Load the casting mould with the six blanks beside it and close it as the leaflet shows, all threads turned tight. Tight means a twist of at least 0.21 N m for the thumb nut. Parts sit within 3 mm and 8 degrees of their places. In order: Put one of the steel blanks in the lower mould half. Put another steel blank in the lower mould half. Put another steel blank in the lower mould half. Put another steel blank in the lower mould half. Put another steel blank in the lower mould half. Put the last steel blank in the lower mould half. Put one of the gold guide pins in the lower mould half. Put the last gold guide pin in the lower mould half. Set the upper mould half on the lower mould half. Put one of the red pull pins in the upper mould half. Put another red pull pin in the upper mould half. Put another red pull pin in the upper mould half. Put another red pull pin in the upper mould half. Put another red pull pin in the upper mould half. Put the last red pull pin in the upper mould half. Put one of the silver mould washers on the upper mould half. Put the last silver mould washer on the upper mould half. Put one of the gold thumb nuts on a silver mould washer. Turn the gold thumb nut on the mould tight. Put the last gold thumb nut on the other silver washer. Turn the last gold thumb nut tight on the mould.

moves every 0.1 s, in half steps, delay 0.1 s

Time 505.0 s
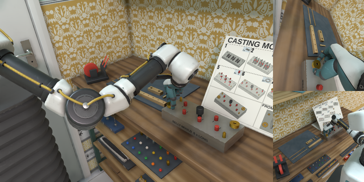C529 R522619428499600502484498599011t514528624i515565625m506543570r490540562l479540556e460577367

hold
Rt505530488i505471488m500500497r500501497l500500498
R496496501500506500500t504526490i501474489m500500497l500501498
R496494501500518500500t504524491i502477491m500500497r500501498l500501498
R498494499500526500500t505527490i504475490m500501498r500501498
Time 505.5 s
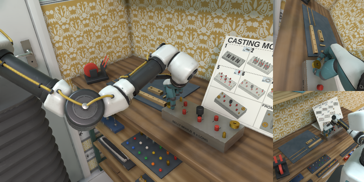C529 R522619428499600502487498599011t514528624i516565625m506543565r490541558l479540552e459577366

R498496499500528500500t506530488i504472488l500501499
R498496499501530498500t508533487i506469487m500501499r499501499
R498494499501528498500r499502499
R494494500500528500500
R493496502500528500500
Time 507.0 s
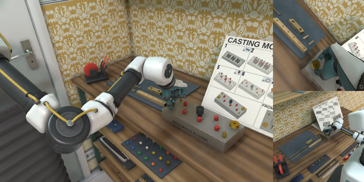C529 R523619428501600502555498583009t509530623i515563625m507545562r490543556l478542551e451581353

R493494504500510500500t516533486
R491494503500510500500
R490496505499514502500t517532486i503471487
R490496505499522502500
R490494505502524501500
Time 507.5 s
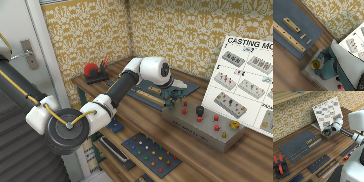C529 R523619428502600501563498577009t509530623i518563625m507545562r490543556l478542551e449583354

R492494506502516501500t519532485i504472487
R492494506499512502500
R492494506499512502500
R492494506500510500500
R492494506502510501500t520533485i505473488
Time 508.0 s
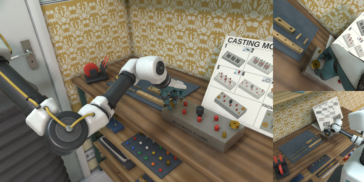C529 R523619427501600501575498567009t510530623i515563625m507545562r490543556l478542551e447586356

R492494506502510501500
R491494508500510500500
R491494508500512500500
R491494508502512501500
R491494508501510502500
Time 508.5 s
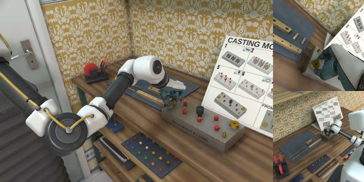C529 R523619427502600501580498560009t511530623i516563625m507545562r490543556l478542551e446587357

R491494508501510502500
R498496501501498498500
hold
hold
Rt502529488i505474488
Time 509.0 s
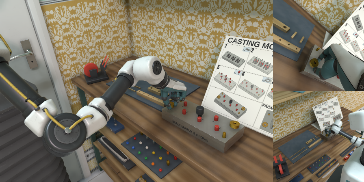C529 R524619425503600500581498559006t517532623i516561624m507545562r490543556l478542551e446587356

hold
R497496503500500500500
Rt509525489i506472486
Rt508523490i505473487
Rt505510496
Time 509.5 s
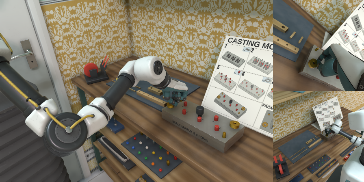C529 R525619426504600500581497559000t513552616i517555623m507545562r490543556l478542551e446587356

R489498503i505475488
Rt505511495i505474487
Rt505508496i505478489m500500501r500500501
Rt503493501i502492496m500501504r500499504l500500502
Rt503475505i500511502m500499510r500497508l501497505
Rt501467506i499519503m500499506r500499505l501498507
Rt503468506i499520503m500500503r500500502
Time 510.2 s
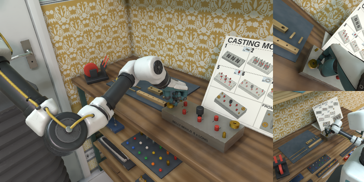C529 R525618426504600500581497559000t512550616i517557624m507544567r490541560l478541553e447587356

Rt506472504i499511501m500500502r500500502l500500504
Rt503491502i500502500m500500504r500500502l500500502
Rt501501501i500498500r500500502
Rt500505501r500500502
Rt500505500i500498499
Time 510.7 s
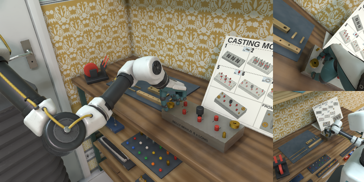C529 R524619426503600500581497559028t515516624i516574627m507544574r490541564l478539560e446587356

Rr500499501
hold
hold
Ri499500500
hold
R498498499502500501500t500501501
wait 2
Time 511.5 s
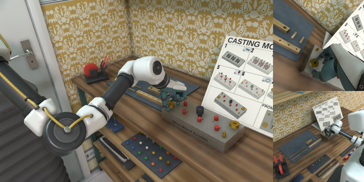C529 R524619426503600501581497559022t515521624i515572626m507544574r490540566l478539560e446587356

R498496499
hold
R498496501500496500500
R496496507500472500500
R493496510500444500500
R493494508500430500500
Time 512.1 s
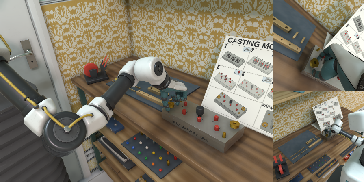C529 R524619426502600501575497566021t515522625i515572626m507544574r490540566l478539560e447585354

R497494503500428500500
R500496500500426500500
R500496500500426500500
R499496502500426500500
R498496501500430500500
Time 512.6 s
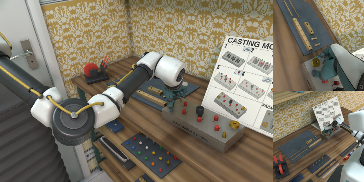C529 R523619427501600502525498597021t515522625i515572626m507544574r490540566l478539560e456577356

R495496503500454500500
R496494501500482500500
hold
hold
hold
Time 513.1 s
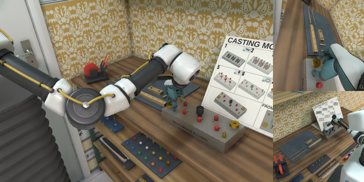C529 R523619427500600502484497599021t515522625i515572626m507544574r490540566l478539560e460576366

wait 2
Rt499506500i500494500
hold
Rt500506500i500496500
Rt500506499i500499499
hold
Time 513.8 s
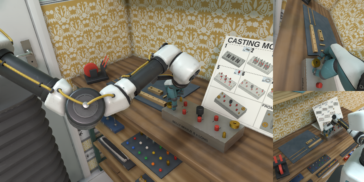C529 R523619427500600502484498599014t515528625i515570626m507544574r490540566l478539560e460576366

Rt500504500
Rt501506498i502489498m500500499r500500499l500500499
Rt502513496i503481496m500500497r500500497l501500497
hold
R496496499t502516495i503479494m500500497r500500497l501501497
Rt502519493i503477492m500500497r500500497
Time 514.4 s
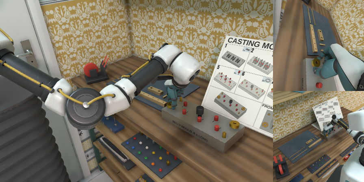C529 R523619427500600502484498599009t515532624i515568626m507544572r490540563l479539557e460576366

Rt503523491i504474491m500500497l500500498
Rt503525490i504471489m500500497r500500497l500500498
R496496499500504500500t504529487i505467486m500500497l500500498
R496496499500516500500t505529487m500500497r500501497l500501498
R496496499500526500500m500500497l500501498
R494496498500528500500m500500497r500501498l500501498
R494496498500528500500
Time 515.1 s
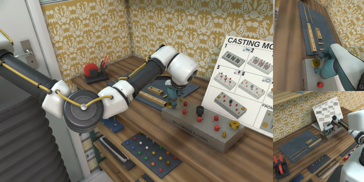C529 R524619428500600503492497600007t512534623i516567625m507544565r490541558l478541553e459577363

R496496499500528500500t510528488m500501499r500501499
R496494499501528498500
R496494499501530498500
R496496499500530500500t513528487r499501499
R496494499500528500500
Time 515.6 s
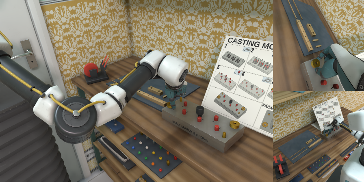C529 R523619427501600503520497598006t509534623i517566625m507545563r490542557l478541551e455577356

R496494499500526500500
R489496501499518502500t514525488i504471487r500501500
R485494502499512502500t513525489i505472487
R484494504500510500500t507524489i505472487
R484494504500510500500
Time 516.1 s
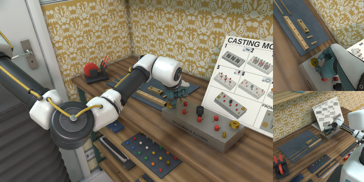C529 R525619427502600502539498592000t511540621i516561624m507545563r490543556l478541551e453578353

R486494504501508502500
R486496504501512502500
R486496504500520500500
R486494504500524500500
R486494504501526502500
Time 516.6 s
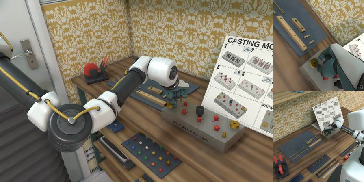C529 R525619427502600502548497588000t508544620i516561624m507545563r490543556l478541551e452580352

R487494502501528502500
R487494502500528500500
R486494504500528500500t511519492i505471487
R484496504499528502500t508510495i505473487
R486496504502528501500t508511496
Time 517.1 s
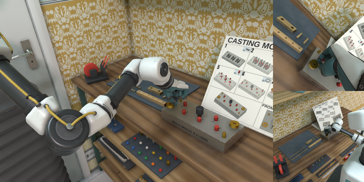C529 R525619427503600501571497571000t510554616i516557624m507545563r490543556l478541551e448584354

R491496503502526501500t508512494i505473486
R491498503500526500500
R491498503500528500500i505474486
R493496502502524501500t506489507i499507502m499498511r500497510l501498508
hold
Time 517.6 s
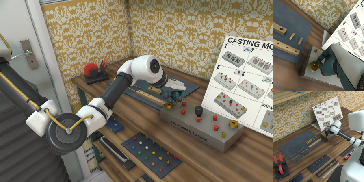C529 R524619427503600501586497550000t509553617i517555623m507545563r490543556l478541551e445590360

R493498502t506490507
R493500502499500502500t506495503i501493498r500500501
Rt507508496i503478492m500501498r500501498l500500498
Rt508519489i505469485m500500497r500500497
Rt508521488i506471485m500500497r500500497l501500497
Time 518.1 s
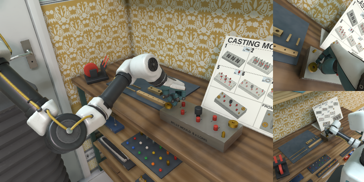C529 R524618427503600501589497546000t510551620i516558625m506543573r490540565l479539559e444590361

Rt509520489m500500497r500500497
R498496499500500500500t506495503i499499500m500500503r500500503l500500502
Rt508507498i502488495m500499501r500500501l500500501
Rt509519490i504476487m500500498r500501498l500501499
R496498501t509523488i505472485r500500497
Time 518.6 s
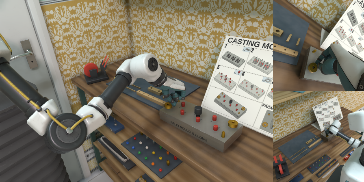C529 R524618427503600501589497546000t509550620i517556624m506544572r490540564l479539557e445590361

Rt509522488m500500497r500500497l501501498
R498496501m500500497r500500497l500501498
Rl500500498
Rt509519489i504479488m500500497r500501497l500500498
Ri505480488l500501498
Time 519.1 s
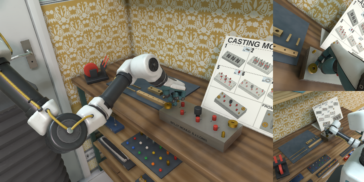C529 R524618427503600501589497546000t508554619i518549622m506545569r490541559l479541554e445590361

Rt509518489m500500497r500501498l500501498
Rt508514491i505483491m500500498l500500499
Rt506497499i503498499m500499501r500500502l500500501
Rt503476504i501517505m500497505r500499507l501498505
Rt501469504i500526505m500498504r500499506l501498507
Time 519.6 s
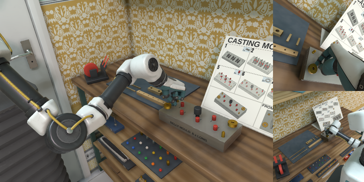C529 R524618427503600500589498546000t508551618i519549622m506546568r490541558l478541552e444590361

Rt501472504i499523505m500499505
Rt503473505i499511501r500500502l500499503
Rt506475505i499502499r500500502
Rt509476505i498500499r500500502l500500501
R492506500t512478504r500500502
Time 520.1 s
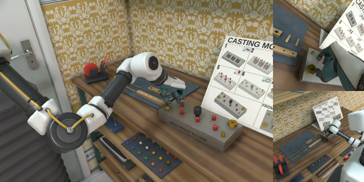C529 R525617427503600500589497546014t507529620i518573627m506544574r490540565l479539559e445590361

Rt515478504
Rt516481503
Rt517482503i499499499
Rt519483503
Rt519484503
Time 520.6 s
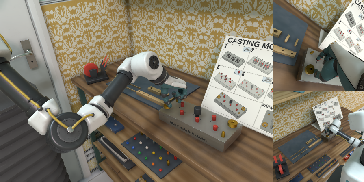C529 R525616426504600500588497547018t510525623i516572626m506544574r490540566l479539560e446590361

Rt519483503
R488514507501486502500t520483502
R488516507501454502500t520482502
R486516506501428502500t521482501
R487516502501418502500t520482500
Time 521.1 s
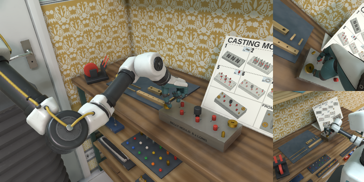C529 R525616427504600500580497560019t514524625i516572626m506544574r490540566l479539560e448586357

R489516501501418502500
R498502501502420499500t500499500
R500494500502422501500t489510500
R500494500500420500500t487512500
R499496502500430500500t489510499
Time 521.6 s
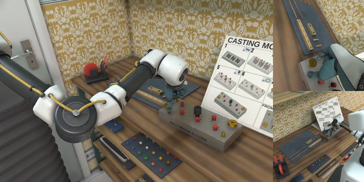C529 R523618427501600502517498599031t526512625i516572626m506544574r490540566l479539560e456577357

R497496503502460501500
hold
hold
hold
hold
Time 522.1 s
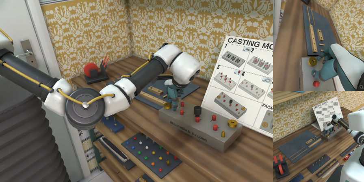C529 R523618427500600503484497599021t515522624i516572626m506544574r490540566l479539560e460576366

Rt499505500i499495500
hold
Rt500505500i500494500
Rt500505500i500494500
Rt500505500i500494500
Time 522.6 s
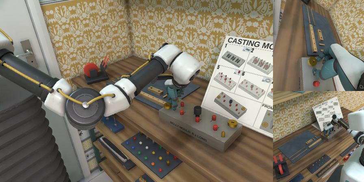C529 R524618427500600503485497599013t515527625i515566626m506544574r490540566l479539560e460576366

Rt500505500i500494500
Rt500504500i501494500
Rt500505500i501494500
Rt500505500i501494500
Rt500505500i500495500
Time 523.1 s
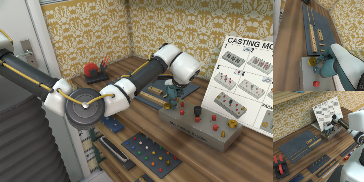C529 R524618427500600503485497599002t515534625i516558626m506544574r490540566l479539560e460576366

Rt500505500i500499499
Rt500505500
Rt500505500
Rt501508497i502488497m500500499r500500499l500500499
Rt502514494i503481494m500500497r500500497l501500497
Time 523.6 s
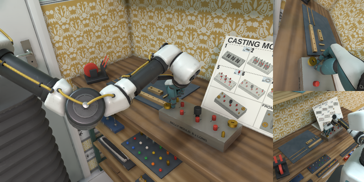C529 R524618427500600503485497599000t515540625i516557626m506544574r490540566l479539560e460576366

Rt502513494i503480493
Rt503516493i504478491m500500497r500500497l501501497
R495496496500498500500t503519491i504476488m500500497r500500497l501500497
Rt504518491i503473486m500500497r500500497l500500498
Rt505520489i505471484m500500497r500500497l500500498
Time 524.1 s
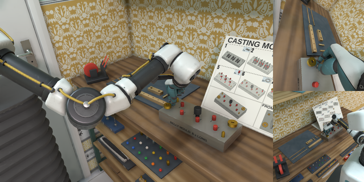C529 R524618428500600503484497599000t512548621i517552626m506544569r490540561l479539555e460576366

Rt507523487i506467481m500500497r500500497l500500498
R495496496498504499500i507467481m501500497l500501498
R495496496498514499500m501500497r499501498l500501498
R495496494500524500500m500500497
R495496494500528500500m500501498r500501499l500501499
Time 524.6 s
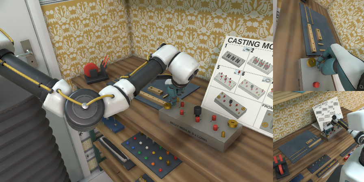C529 R524618428500600503491497600000t509549620i517551625m507544565r490541558l479540552e459576365

R495496494500528500500t509520489i506470483m500501498r500501498l500501499
R495496494500528500500t508512494i505478490m500501497r500501497l500501498
R495496496500528500500t507504498i504487495
R494496498500528500500t506496501i502495499m500501497r500501498l500501498
R492498498499528502500t504494501i500497499m500500501r500502500l500501500
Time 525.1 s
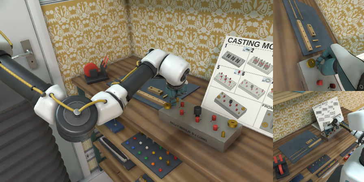C529 R525618427502600503517496598000t512548620i522552626m506546561r490542555l478542550e456577357

R490496499499528502500i496498499m500499504r500501503l501499502
R492496498500528500500m500498506r500500504l501498504
R496498501500528500500r500499504
R498498501500528500500t502503500i500494498m500499503l500499503
R496498501500528500500t504515495i502482492m500500502r500499502
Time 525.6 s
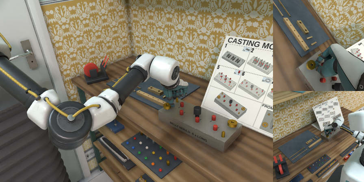C529 R524618427501600502542497591000t512542621i519552626m507544566r490542559l479541553e453578353

R496496501500528500500t506526488i505471484m500501500r499500500l501500500
R498496501500528500500t507526487i507471483m500501498r499501498l500501498
R498498501500528500500m500500497r500501497l500501498
R496496501501528498500t510525488i506472483m500500497l500501498
R494496500500528500500t510518491i505477485r500501498
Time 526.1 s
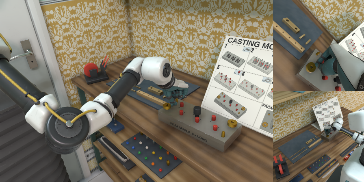C529 R524618427502600502564497576000t509552618i518543622m506545565r490542558l478541552e450582353

R492494500500528500500i505478486
R491494501500528500500m500500499l500500499
R493494502500528500500t509518491i505479487m500500499
R495494503500528500500t508513494i505483491m500501497r500501498l500501498
R495494503500526500500t506505497i503491496
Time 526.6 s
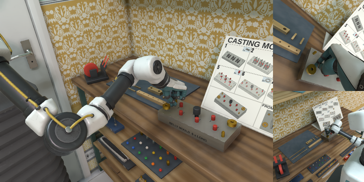C529 R524618427503600501582497557000t509553619i518542622m506545563r490543556l478542551e446587357

R495494503500522500500t505498501i502499500r500501498l500501498
R495496503500512500500t505491503i502506502m500500498
Rt505493503i502505502m500499502r500499502l501499502
Rt504496502i501503501m500498504r500498504l501498504
Rm500498505r500498504l501498504
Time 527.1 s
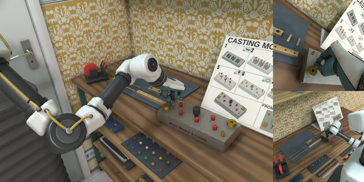C529 R524618427503600501589497546000t509548620i520545623m506546561r490544554l478542549e444590361

Rt503495502i501503502m500499504l501499503
Rt502488503i500510504m500500505r500499504l501499503
Rt501478503i499521505m500500506r500499504l500499503
Rt501476502i499525504m500500506
Rt503477502i498521502m500500505r500500502l500500502
